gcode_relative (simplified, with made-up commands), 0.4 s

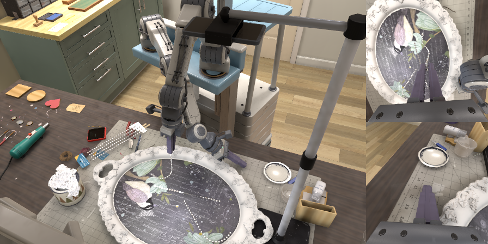R 468 482 16, -40 67 -63, 86 51 0, 0. L 699 316 195, 3 -10 -99, -96 -26 0, 7. Camera 1161 837 972, -52 -51 -68, -66 75 -5

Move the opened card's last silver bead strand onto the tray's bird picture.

T1 G91 G1 X-0.1 Y0.1 Z0.0 A0.0 B0.0 C0.0 S0.4
T2 G91 G1 X-23.6 Y61.4 Z-62.1 A-6.5 B-2.2 C2.9 S0.0
